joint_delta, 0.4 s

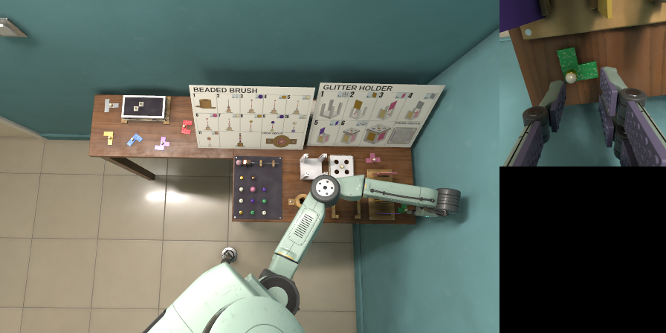R joints -21 86 73 79 -82 -102 -4, 803 -187 53, 4 -5 -100, 80 60 0, 30. Torso joints 604. Base. Camera 308 204 1296, 13 12 -98, 71 -71 1

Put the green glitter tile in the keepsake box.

R514527540491465500502500 T501 B500500500
